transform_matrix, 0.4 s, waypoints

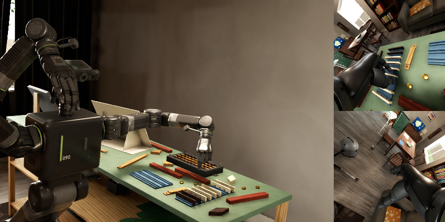R 421 -272 1362, 0 0 -100, 100 0 0, 96, tips 15 -12 123, 21 106 124, 4 106 125, -13 107 122, -28 104 102. L 327 549 970, 7 -8 -99, -55 83 -10, 8, tips 15 -30 124, 15 -63 125, 6 -44 74, -10 -40 66, -21 -39 59. Base. Camera 1371 -877 1572, -66 73 -19, 73 68 7
right matrix: 0.000 1.000 -0.002 0.421 1.000 0.000 0.000 -0.272 0.000 -0.002 -1.000 1.362; gripper: 0.096; thumb: 0.015 -0.012 0.123; index: 0.021 0.106 0.124; middle: 0.004 0.106 0.125; ring: -0.013 0.107 0.122; little: -0.028 0.104 0.102
left matrix: -0.832 -0.550 0.068 0.327 -0.554 0.829 -0.077 0.549 -0.014 -0.102 -0.995 0.970; gripper: 0.008; thumb: 0.015 -0.030 0.124; index: 0.015 -0.063 0.125; middle: 0.006 -0.044 0.074; ring: -0.010 -0.040 0.066; little: -0.021 -0.039 0.059
base: 0.000 0.000 0.000

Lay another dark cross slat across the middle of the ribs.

right matrix: 0.000 1.000 -0.001 0.422 1.000 0.000 0.001 -0.272 0.001 -0.001 -1.000 1.362
left matrix: -0.995 -0.097 0.008 0.384 -0.098 0.992 -0.077 0.438 0.000 -0.078 -0.997 0.969; gripper: 0.009; index: 0.015 -0.064 0.125
